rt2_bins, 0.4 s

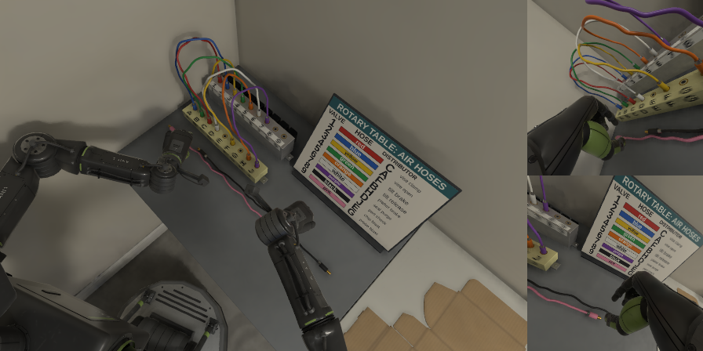R 476 -332 158, -6 12 -99, 86 -50 -12, 13, tips 15 27 124, 15 66 125, 6 44 74, -10 41 66, -22 39 60. L 602 57 108, 36 28 -89, -91 -11 -40, 13, tips 15 -27 124, 15 -67 125, 7 -43 74, -10 -40 66, -21 -39 60. Base. Camera 204 -361 1034, 39 15 -91, 38 -92 1

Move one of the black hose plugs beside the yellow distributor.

0 119 98 109 80 146 135 222 128 128 128 128 128 128 128 128 128 128 128 128 128 128 128 142 133 129 165 146 99 220 128 128 128 128 128 128 128 128 128 128 128 128 128 128 128 128 128 128
